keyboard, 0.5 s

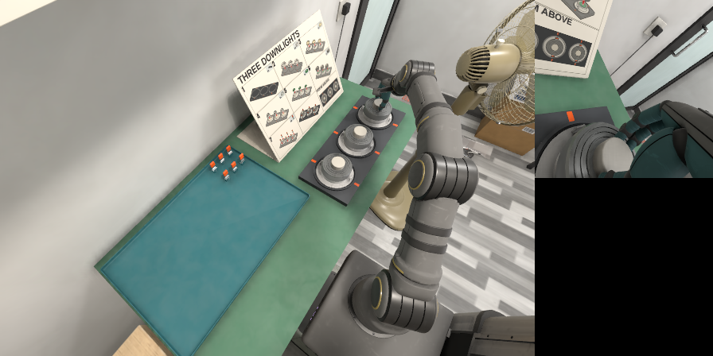R 349 608 642, -1 100 0, 12 0 99, 31, tips 12 17 104, 20 61 105, 4 60 105. Base. Camera 688, -4 86 51, 100 5 0

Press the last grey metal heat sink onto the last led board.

> d1 f7 s1 x15 thumb -2 0 0
